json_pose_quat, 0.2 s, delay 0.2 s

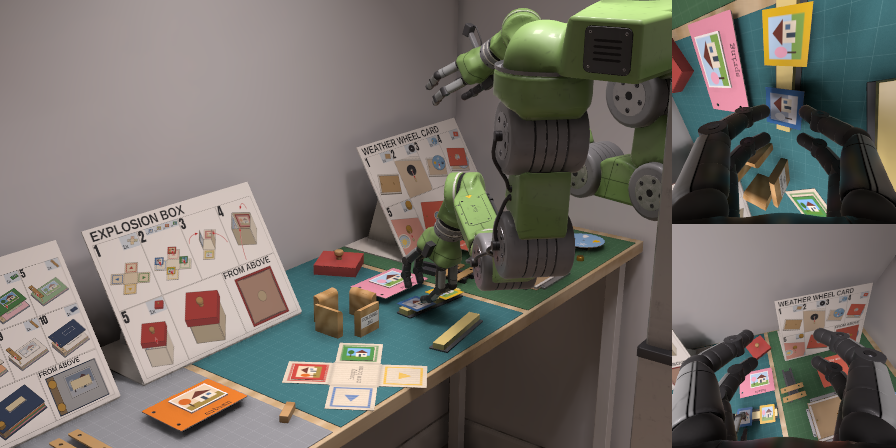R 582 -341 439, 79 -20 -58, -25 -97 0, 66, tips 19 -41 146, 18 41 146, -18 41 146, -18 -41 147. L 512 -150 61, 41 -5 -91, -90 13 -42, 32, tips 19 24 146, 18 -24 146, -18 -24 146, -18 24 146. Base. Camera -547 1414 833, 60 -73 -32, -77 -63 -1
{"right": {"position": [0.582, -0.341, 0.439], "rotation": [0.056, 0.882, -0.110, 0.455], "gripper": 0.066, "thumb": [0.019, -0.041, 0.146], "index": [0.018, 0.041, 0.146], "middle": [-0.018, 0.041, 0.146], "ring": [-0.018, -0.041, 0.147]}, "left": {"position": [0.512, -0.150, 0.061], "rotation": [0.143, -0.641, 0.737, -0.157], "gripper": 0.032, "thumb": [0.019, 0.024, 0.146], "index": [0.018, -0.024, 0.146], "middle": [-0.018, -0.024, 0.146], "ring": [-0.018, 0.024, 0.146]}, "base": [0.000, 0.000, 0.000]}

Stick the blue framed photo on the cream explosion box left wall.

{"right": {"position": [0.582, -0.340, 0.440], "rotation": [0.056, 0.882, -0.110, 0.456], "gripper": 0.067, "thumb": [0.019, -0.042, 0.147], "index": [0.018, 0.041, 0.147], "middle": [-0.018, 0.042, 0.146]}, "left": {"position": [0.512, -0.153, 0.057], "rotation": [0.143, -0.640, 0.738, -0.161], "gripper": 0.031, "index": [0.018, -0.023, 0.146], "middle": [-0.018, -0.023, 0.146]}}
